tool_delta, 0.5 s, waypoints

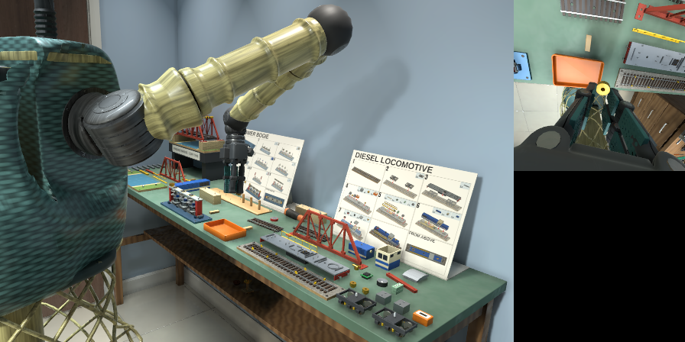R -67 361 1311, -1 97 -26, 52 -22 -83, 21. Base. Camera 529, 1 22 97, 100 -3 0

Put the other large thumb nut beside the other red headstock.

R464366475503498403496 B500500500
